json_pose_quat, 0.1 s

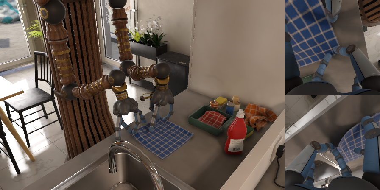R 574 -247 942, 31 -3 -95, 95 12 30, 0, tips 0 -9 176, 116 0 177, -2 9 176, -115 0 177. L 617 -45 929, 0 0 -100, -98 -21 0, 16, tips 0 18 179, 146 0 158, 0 -18 179, -144 0 160. Base. Camera 1223 -991 1686, -54 69 -48, 80 60 -3
{"right": {"position": [0.574, -0.247, 0.942], "rotation": [0.127, 0.657, 0.738, 0.091], "gripper": 0.000, "thumb": [0.000, -0.009, 0.176], "index": [0.116, 0.000, 0.177], "middle": [-0.002, 0.009, 0.176], "ring": [-0.115, 0.000, 0.177]}, "left": {"position": [0.617, -0.045, 0.929], "rotation": [0.001, -0.778, 0.628, 0.001], "gripper": 0.016, "thumb": [0.000, 0.018, 0.179], "index": [0.146, 0.000, 0.158], "middle": [0.000, -0.018, 0.179], "ring": [-0.144, 0.000, 0.160]}, "base": [0.000, 0.000, 0.000]}

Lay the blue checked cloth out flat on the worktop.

{"right": {"position": [0.568, -0.251, 0.941], "rotation": [0.127, 0.659, 0.736, 0.090], "thumb": [0.000, 0.005, 0.167], "middle": [0.000, -0.013, 0.160], "ring": [-0.116, 0.000, 0.177]}, "left": {"position": [0.617, -0.045, 0.926], "rotation": [0.001, -0.778, 0.629, 0.002], "gripper": 0.019, "thumb": [0.000, 0.019, 0.180], "index": [0.145, 0.000, 0.158], "middle": [0.001, -0.020, 0.180], "ring": [-0.147, 0.000, 0.157]}}
